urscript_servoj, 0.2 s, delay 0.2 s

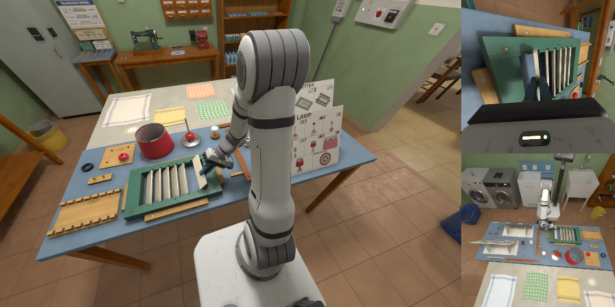R joints 6 20 135 59 54 -56, 407 118 81, -6 71 -71, 1 71 71, 6. Torso joints 487. Base. Camera -2 125 656, 63 -21 -75, -32 -95 0
servoj([0.1099, 0.3507, 2.3612, 1.0319, 0.9441, -0.9770])
rq_move(241)
set_torso([0.487])
set_base([0.000, 0.000, 0.0000])

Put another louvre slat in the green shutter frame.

servoj([0.0781, 0.3777, 2.3620, 1.0816, 0.9159, -0.9975])
rq_move(255)
